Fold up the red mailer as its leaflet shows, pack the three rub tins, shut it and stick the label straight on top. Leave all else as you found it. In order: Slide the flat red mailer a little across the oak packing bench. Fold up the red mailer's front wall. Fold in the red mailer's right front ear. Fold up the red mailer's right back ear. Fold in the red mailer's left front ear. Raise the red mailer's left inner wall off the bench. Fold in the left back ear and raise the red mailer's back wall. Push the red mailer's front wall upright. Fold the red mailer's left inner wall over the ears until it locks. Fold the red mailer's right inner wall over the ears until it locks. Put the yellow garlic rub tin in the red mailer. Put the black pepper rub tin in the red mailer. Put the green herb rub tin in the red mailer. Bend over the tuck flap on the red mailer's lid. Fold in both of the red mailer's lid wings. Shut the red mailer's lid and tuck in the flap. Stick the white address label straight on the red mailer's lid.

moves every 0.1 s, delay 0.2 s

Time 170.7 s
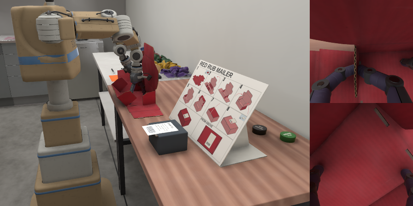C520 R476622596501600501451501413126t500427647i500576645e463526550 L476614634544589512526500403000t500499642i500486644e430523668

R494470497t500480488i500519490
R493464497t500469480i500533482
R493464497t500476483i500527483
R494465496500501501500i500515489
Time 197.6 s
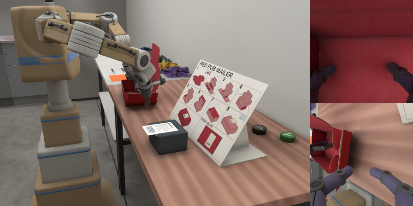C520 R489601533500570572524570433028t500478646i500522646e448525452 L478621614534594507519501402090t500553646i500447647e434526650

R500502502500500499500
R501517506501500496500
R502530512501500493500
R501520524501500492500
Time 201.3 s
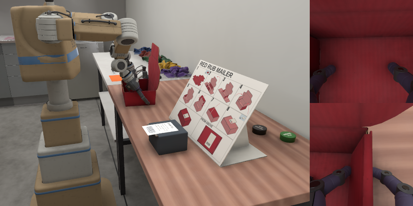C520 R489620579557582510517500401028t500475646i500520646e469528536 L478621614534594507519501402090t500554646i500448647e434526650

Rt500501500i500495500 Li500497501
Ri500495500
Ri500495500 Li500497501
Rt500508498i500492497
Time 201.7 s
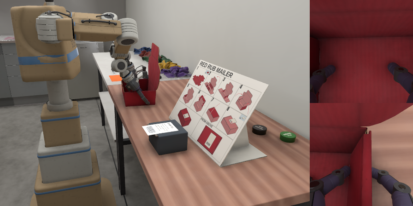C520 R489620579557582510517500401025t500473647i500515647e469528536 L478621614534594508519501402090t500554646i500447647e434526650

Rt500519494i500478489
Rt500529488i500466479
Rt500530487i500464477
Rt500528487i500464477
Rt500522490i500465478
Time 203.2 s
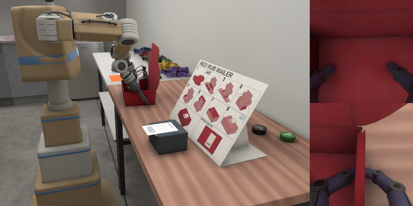C520 R490620577557582509517499401003t500487643i500507644e470528536 L478621614534594507519500402090t500553646i500446647e434526650

R497499501502500490500t500505498i500483491
R497500501502500490500t500503499i500486493 Li500499501
R498502501502500493500t500502500i500489495
R498504501501500495500t500501500i500491496
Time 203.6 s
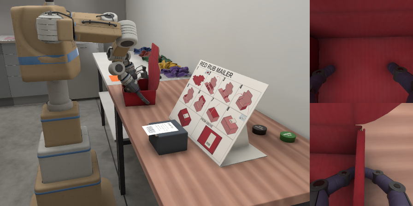C520 R490620577565575511517500402004t500486644i500507645e468531539 L478621614534594507519500402090t500553646i500447646e434526650

R498505502501500496500t500500501i500492497 Lt500503500i500498501
R498507502501500495500t500501499i500494497
R498509501501500494500t500501499i500494498
R498509501501500494500i500494498
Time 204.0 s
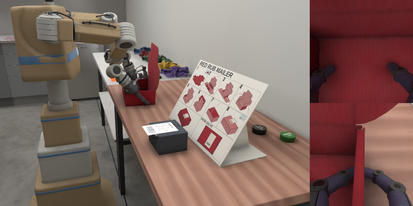C520 R490620577568572512517500401006t500485645i500508645e467533541 L478621614534594507519500402090t500554646i500447646e434526650

Ri500494498
Rt500499500i500494498 Lt500503499
R498509500
Ri500495498
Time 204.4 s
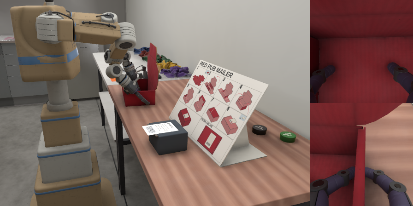C520 R489621578568572512518500402007t500485644i500509645e467533540 L478621614534594507519500402090t500554646i500447646e434526650

R498508500 Lt500507500i500494501
R498502501501501496500t500490503i500508502 Lt500508500
R498494502500501499500t500470504i500532504 L498506501t500509501i500493502
R497481501499500502500t500459501i500548501e501478504 L498491501i500492501
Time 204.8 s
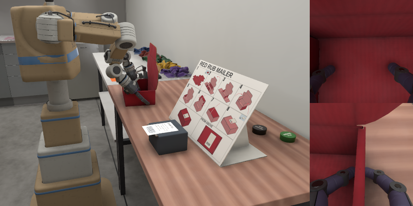C520 R489621578567574513518501402012t500482645i500511646e467532540 L478621614534594508519501402092t500556645i500447646e434526650

R494469499498500507500t500467499i500541499e501456502 L498474503
R489463497498500510500e502450496 L496459503t500496500i500499499
R485464495498500511500t500494499i500510498e500454491 L492457503t500495500i500503499
R485464495498500512500e499456486 L488459506t500496500
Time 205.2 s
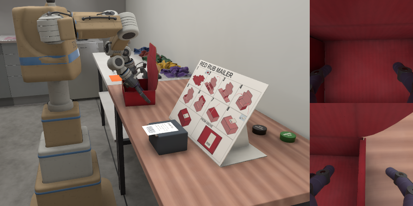C520 R487610577559580511518500402100t500440647i500557648e468518539 L478612615534594506519500402105t500562646i500440647e434520653

R486465494497500513500e499462481 L483463510t500498500i500502500
R485465495497500513500 L479466514e491470516
R486468496498500512500 L478471515e489469515
R491479497499500508500 L484483510
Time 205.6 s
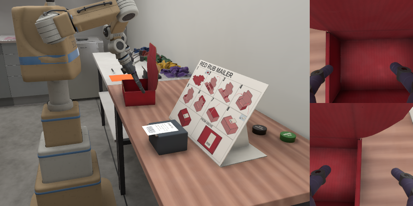C520 R481596575544590507517500401105t500439646i500560647e467501533 L471595619534594506519499402098t500557646i500443647e431507660

hold
R499498500 L499499500
R499499500
hold
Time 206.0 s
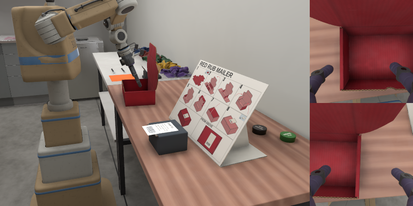C520 R478591574537593507517500401105t500439646i500560647e467497529 L467591622534594506519499402097t500557646i500443647e429502662

hold
R498499499
hold
hold
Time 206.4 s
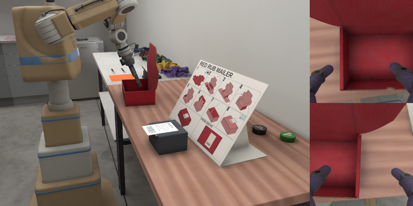C520 R478591574537593507517500401105t500439646i500560647e467497529 L467591622534594506519500402097t500557646i500443647e429502662

R499499499
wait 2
L500496521501496499500t500504500i500496500
L501494543501491499500
L501493551501490499500
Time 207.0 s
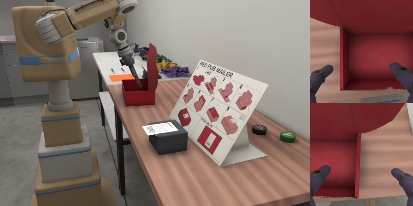C520 R478591574537593507517500401105t500439646i500560647e467497529 L468591625534594508521500402099t500558646i500442647e428502664

L501493550501490498500
L501493551502489498500
L501493550502489498500
L502493549502489498500
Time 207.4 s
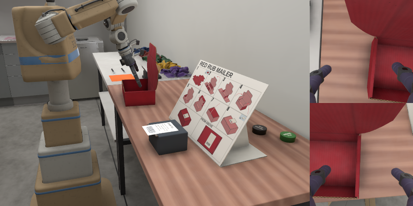C520 R478591574537593507517500401105t500439646i500560647e467497528 L469588648534593514536501407105t500561646i500440647e422501679

L502493551502489498500
L502493550502490499500e482499522
L501493548501490499500e483500519
L502493548502490498500e484501517
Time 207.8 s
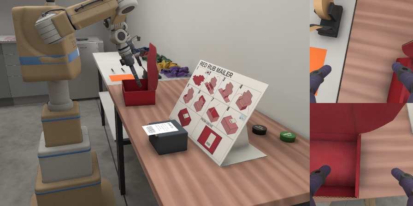C520 R478591574537593507517500401105t500439646i500560647e467497528 L470586670534592521551502414105t500561646i500440647e413501690

L502493549502489498500e486501514
L502492549502489498500
L502492549502490498500
L502493549502490498500
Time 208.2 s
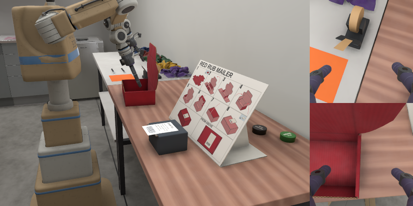C520 R478591574537593507517500401105t500439646i500560647e467497529 L471583692532591528564502423105t500561646i500440647e406501697

L501493548502490498500
L501493544502490498500
L501493538502492498500
L500495521501495499500
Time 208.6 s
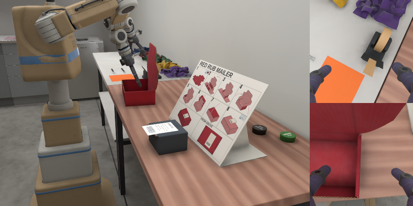C520 R478591574537593507517500401105t500439646i500560647e467497529 L472581713529589534574501433105t500561646i500440647e402502701

hold
L500498498501500500500
hold
B500500499
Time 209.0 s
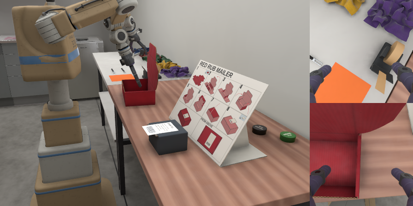C520 R478591574537593507517500401105t500439646i500560647e467497528 L473580719528589536577501436105t500561646i500440647e402503701

B502500492
B506501480
B509502466
B513502452
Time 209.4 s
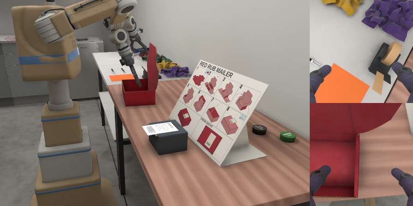C520 R479591572538593505514500401105t500439646i500560647e467497526 L477580717530589536575501434105t500561646i500440647e407503701

B516502442
B518502433
B519502430
B520503426
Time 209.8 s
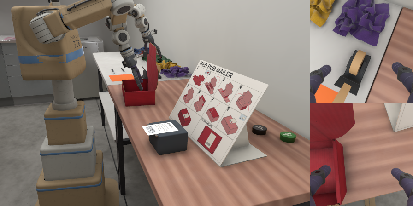C520 R484591557538593499498500400105t500439646i500560647e464497514 L506580700535589530563502423105t500561646i500440647e434503696

L498498499 B520503427
B519502433
B517502440
R498499499 B513502451
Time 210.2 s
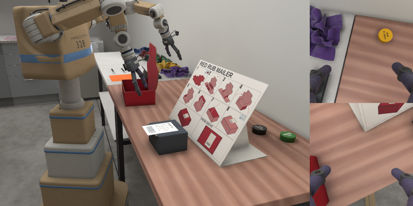C520 R485591538537593491476500403105t500439646i500560647e457497500 L538580673540589522545502411105t500561646i500440647e466503684

B510501462
B506501477
hold
hold
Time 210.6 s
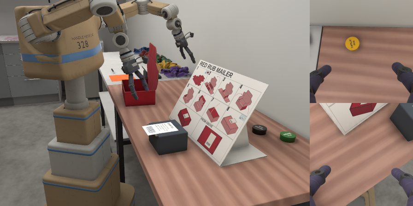C520 R484591527535593487465500406105t500439646i500560647e452497493 L553580655543589517534502406105t500561646i500440647e482503675

hold
hold
hold
R499499499 L507510510500496499500
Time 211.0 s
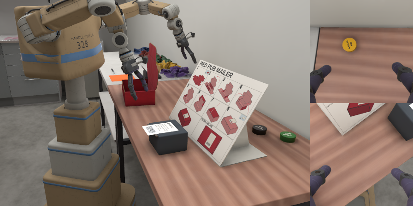C520 R484591527535593487465500406105t500439646i500560647e452497493 L553580655543589517534501406105t500561646i500440647e483503675

L514521521500493498500
L517525525500492498500
L517524525501491497500
L517524524501491497500
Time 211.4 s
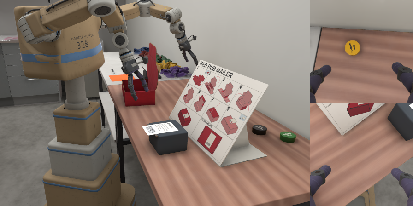C520 R484591527535593487465500406105t500439646i500560647e452497493 L558588662543588520542501409105t500561646i500440647e485508674

L516524522501491498500e509529485
L514522521500492498500e509527482
L512520519500493499500e507524481
L507510511
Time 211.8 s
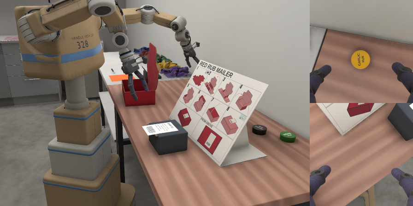C520 R484591527535593487465500406105t500439646i500560647e452497493 L566599672541587527554500416105t500561646i500440647e488518668

L501501504501499499500
hold
hold
L497499499
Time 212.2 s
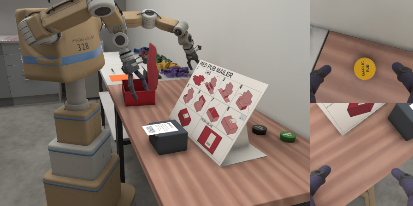C520 R484591527535593487465500406105t500439646i500560647e451497493 L568602676541587528556500417105t500561646i500440647e489521666

hold
L499506498500503500500t500486500i500511500
L502518497500507500500
L503527497500510500500i500511500
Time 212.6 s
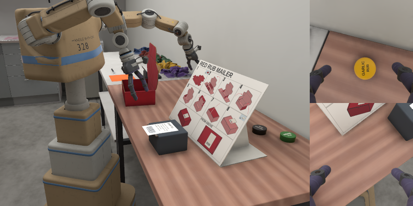C520 R484591527535593487465500406105t500439646i500560647e451497493 L568604675542587528555500416099t500557646i500442647e489522666

L502531497500512500500i500511500
L500529498500512499500t500498500i500512500e499525502
L498524499500512499500t500496500i500512500e496523506
L497515501500509499500t500493500i500512500e497516505
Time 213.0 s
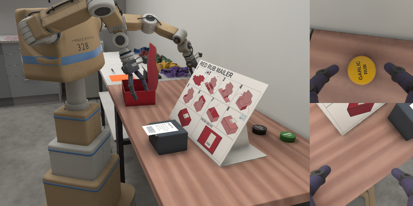C520 R484591527535593487465500406105t500439646i500560647e451497493 L570617674545587521541501409073t500547646i500457647e489531666

Lt500492500i500511500
L498499499t500489500i500505500
Lt500488500i500505500
Lt500498499i500507498
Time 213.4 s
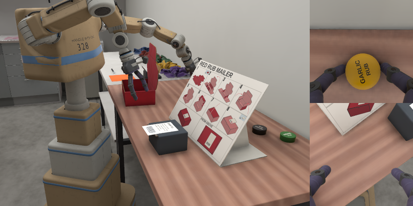C520 R484591527535593487465500406105t500439646i500560647e451497493 L570621674547586517534500406053t500538646i500469647e488534668

Lt500495498i500518495
Lt500489497i500526492
Lt500485497
Lt500482497
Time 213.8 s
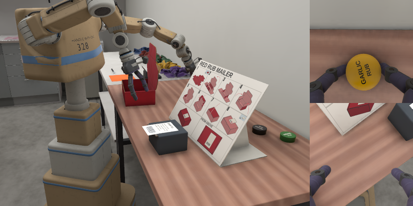C520 R484591527535593487465500406105t500439646i500560647e451497493 L570621674547586517534500406049t500538646i500472646e488535668

L497497497
L497496497i500522494
hold
hold
L494477498500499500500
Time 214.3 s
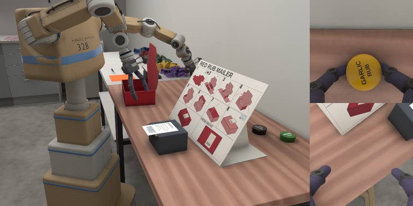C520 R484591527535593487465500406105t500439646i500560647e451497493 L570621674547586517534500406048t500536646i500471646e488534668

L489457495500496501500
L477451491500492501500
L466456486500489500500
L462460485500488500500
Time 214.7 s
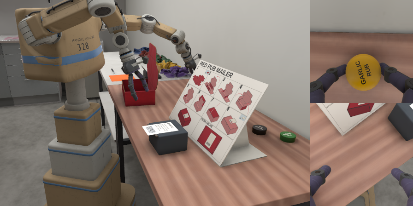C520 R484591527535593487465500406105t500439646i500560647e451497493 L567610673546587519538500407048t500536646i500471646e486524675

L462462485500489501500
L462462484500489501500e496477501
L463464485500490500500e497471495
L463464485500490500500e496463490
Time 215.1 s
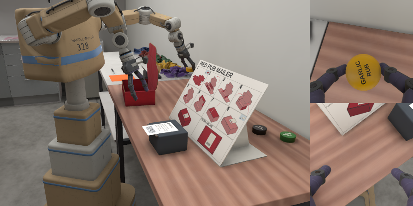C520 R484591527535593487465500406105t500439646i500560647e451497493 L552593666543587526552500414048t500536646i500471646e482514680

L462464485500490501500e495461486
L461462484501490502500e493460483
L460462485501491502500e490459481
L460461485500491501500e485456481
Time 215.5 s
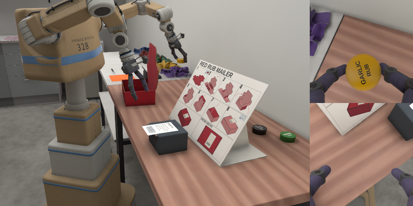C520 R484591527535593487465500406105t500439646i500560647e451497493 L536579660540586531563499422048t500536646i500471646e479497677

L461462485500492501500e481458481
L462464486501493501500e478460480
L461463486501494501500e472459479
L462463486500495501500e467460480
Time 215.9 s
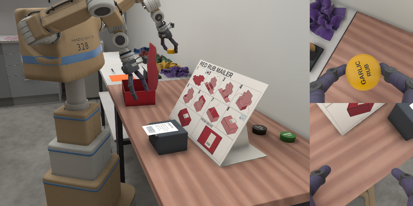C520 R484591527535593487465500406105t500439646i500560647e451497493 L520563654536586535571499430048t500536646i500471646e470479670

L461464485500495501500e466466483
L460463484e462470484
L459463483501497502500e462474484
L458468479503495504500e470480476
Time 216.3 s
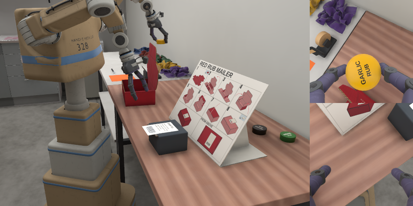C520 R484591527535593487465500406105t500439646i500560647e451497493 L504548648534586538576499435048t500536646i500471646e454463663

L458477475504493505500e479485469
L461492470501496502500e486491477
L463505467497499499500e492495485
L470520468496498498500e504500480
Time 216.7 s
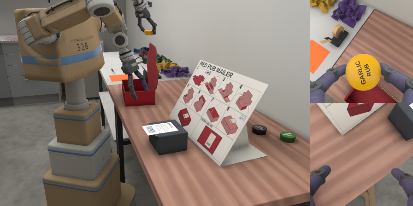C520 R484591527535593487465500406105t500439646i500560647e451497493 L487537639528586543580504440048t500536646i500471646e443456654

L478532470498496499500e522507470
L487543477499496501500
L493551486499495501500
L496553494499494501500
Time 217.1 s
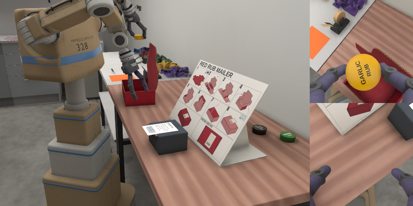C520 R484591527535593487465500406105t500439646i500560647e451497493 L476547626530586541582500442048t500536646i500471646e450459642

L497553498499494500500
L497550498499494500500e530531469
L497550498499493500500
L498552498499492500500
